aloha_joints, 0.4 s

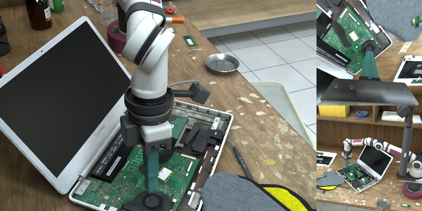R joints -76 71 37 -22 78 54, 147 575 60, 3 10 -99, 0 100 10, 0. Camera 266 941 528, -26 -74 -62, -94 33 0
[-1.321, 1.235, 0.654, -0.385, 1.358, 0.941, 0.00]

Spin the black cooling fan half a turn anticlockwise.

[-1.323, 1.279, 0.641, -0.372, 1.319, 0.957, 0.00]
